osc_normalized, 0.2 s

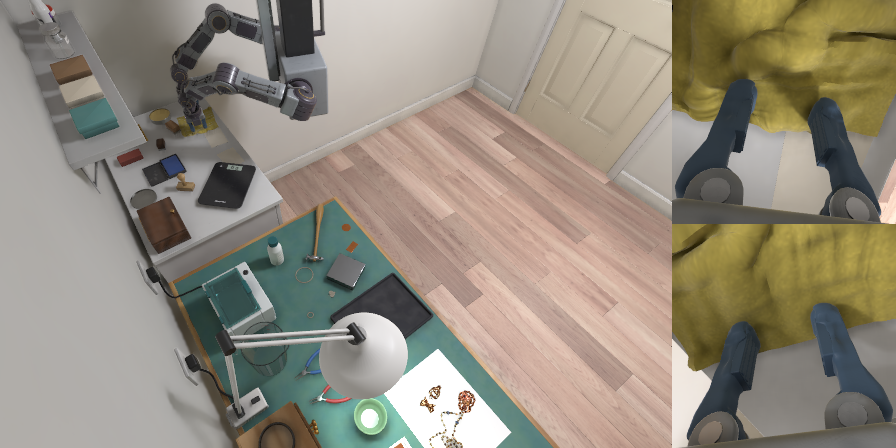R 470 -167 88, -2 10 -100, 99 16 0, 35. L 451 -54 89, 3 -25 -97, -99 -17 1, 35. Base. Camera 214 1382 1182, -15 -57 -81, -97 26 -1

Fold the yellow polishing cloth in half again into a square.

[0.000, -0.001, -0.004, 0.000, 0.000, 0.000, 0.04, 0.000, 0.000, -0.005, 0.000, 0.000, 0.000, 0.02, 0.000, 0.000, 0.000]
